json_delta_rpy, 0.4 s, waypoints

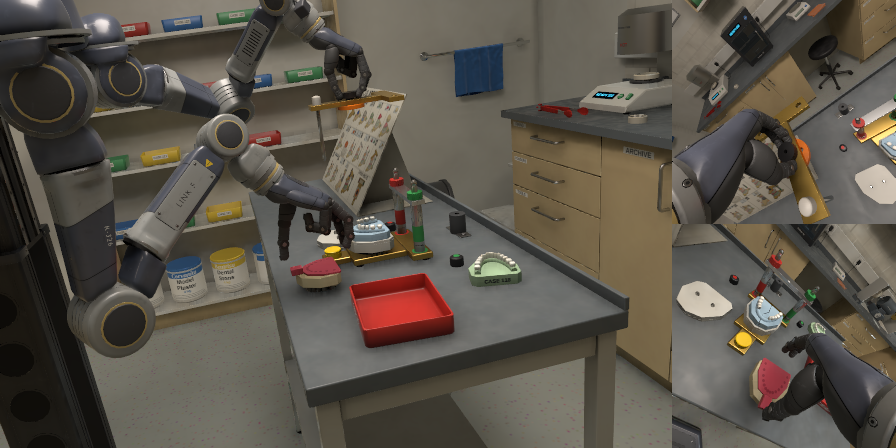R 388 -74 74, 2 -1 -100, 100 3 2, 91, tips 15 -7 124, 24 99 125, 6 100 126, -10 40 59, -22 40 54. L 543 207 293, 0 0 -100, -100 2 0, 24, tips 15 -25 125, 24 -64 125, 6 -64 125, -10 -43 56, -22 -42 51. Base. Camera 285 -940 393, 16 94 -31, 97 -21 -13

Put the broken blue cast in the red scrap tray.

{"right": {"position": {"x": 103.9, "y": 78.4, "z": 32.0}, "rotation": {"roll": 0.1, "pitch": 1.0, "yaw": -2.8}, "thumb": {"thumb_x": 0.1, "thumb_y": -0.1, "thumb_z": 0.0}, "index": {"index_x": -0.1, "index_y": 0.1, "index_z": 0.0}, "middle": {"middle_x": -0.1, "middle_y": 0.6, "middle_z": 0.0}, "ring": {"ring_x": 0.0, "ring_y": -0.1, "ring_z": 6.4}, "little": {"little_x": 0.5, "little_y": -0.8, "little_z": 5.1}}, "left": {"position": {"x": 0.6, "y": 0.6, "z": 0.5}, "grip": 0.09, "thumb": {"thumb_x": 1.3, "thumb_y": -19.0, "thumb_z": -5.0}, "index": {"index_x": -1.4, "index_y": 8.8, "index_z": -2.2}, "middle": {"middle_x": -0.2, "middle_y": 8.8, "middle_z": -3.7}, "ring": {"ring_x": -0.2, "ring_y": -0.3, "ring_z": -0.2}, "little": {"little_x": 0.7, "little_y": 0.9, "little_z": 0.6}}, "base": {"forward": -0.1, "left": -0.1, "turn_left": 0.0}}
